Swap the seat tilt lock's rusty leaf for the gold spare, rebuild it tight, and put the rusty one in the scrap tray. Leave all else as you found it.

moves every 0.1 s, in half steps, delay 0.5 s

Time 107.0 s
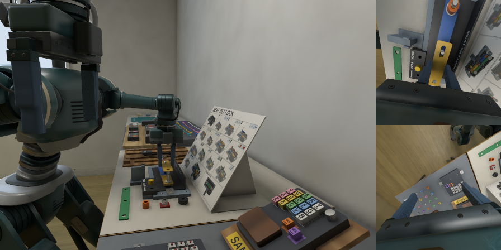C509 R461514328500600499510501600110e386470325 L482568449499600500598501522031e481520525

L500508500
L500510500
L500510500
L500512500
L500512500
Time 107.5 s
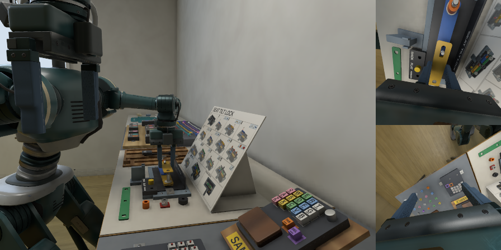C509 R461514328500600499510501600110e386470325 L482568449499600500598501522031e481520525

hold
hold
hold
L500508500
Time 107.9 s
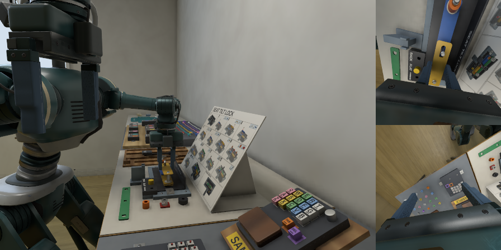C509 R461514328500600499510501600110e386470325 L482571449499600500598500522031e481522525

L500518500
L498526499
L500524500500498500510
L499514502
L499506502500500500500
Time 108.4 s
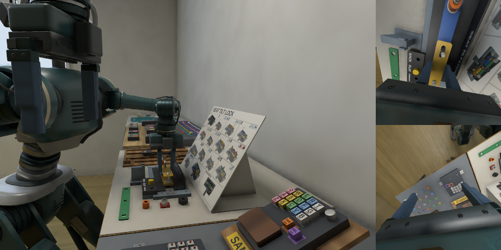C509 R461514328500600499510501600110e386470325 L482572449499600500598500522031e480522525

L500500500
hold
hold
L500490500
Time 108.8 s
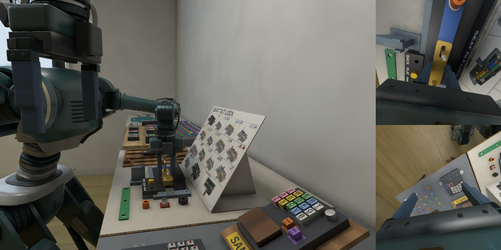C509 R461514328500600499510501600110e386470325 L482577449499600500597501523038e480525525

L499478497
L499458493
L495444482500500500491
L490442457
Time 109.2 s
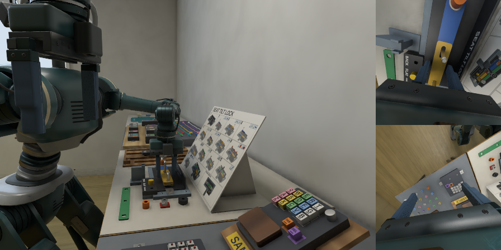C509 R461514328500600499510501600110e386470325 L482577449499600500597501522041e480525525

L482452433e517470430
L475470414e514478413
L474486404e508488406
L473500402e501496402
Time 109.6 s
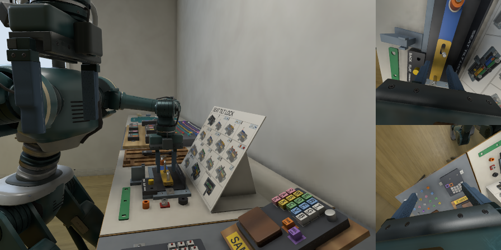C509 R461514328500600499510501600110e386470325 L482569448500600500597500522038e481521523

L474508403
L476524412
L478542427
L486556451
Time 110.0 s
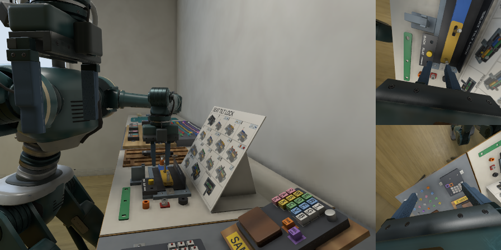C509 R461514328500600499510501600110e386470325 L477562431500600500598500522032e484517506

L493558474
L497546492
L499530497
L500516500
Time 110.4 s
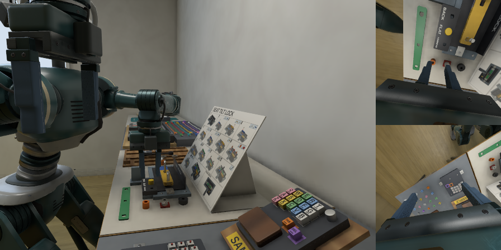C509 R461514328500600499510501600110e386470325 L472567413500600501597500522032e482518487

hold
hold
hold
L500506500499502502500
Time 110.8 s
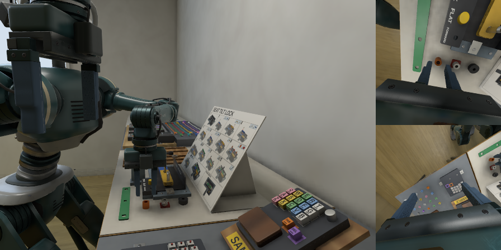C509 R461514328500600499510501600110e386470325 L471576409500600501597500522032e480524484

L500514500
L500524500
L498530499
L498528499
L500520500
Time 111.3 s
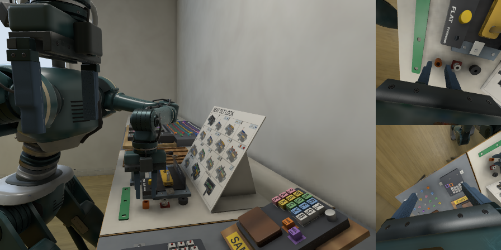C509 R461514328500600499510501600110e386470325 L471577409500600500598500522032e480524485

L500510500
hold
hold
L500500500500500500468
